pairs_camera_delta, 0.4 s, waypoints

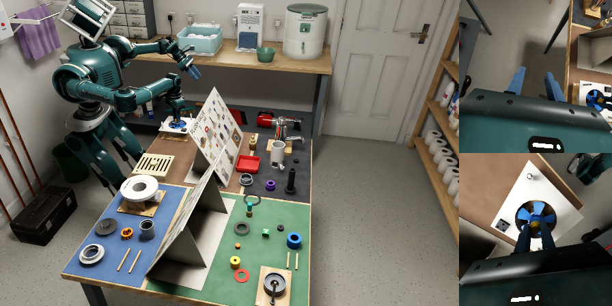R -270 -177 1727, 0 81 58, -65 -44 62, 20. L -180 -427 1879, 64 70 31, -24 57 -79, 41. Base. Camera 957, 0 -81 -58

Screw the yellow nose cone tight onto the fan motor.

R: position x=+0 y=+7 z=+5 grip=-19 | L: position x=+0 y=+0 z=+0 | base forward=+0 left=+0 turn_left=+0.0
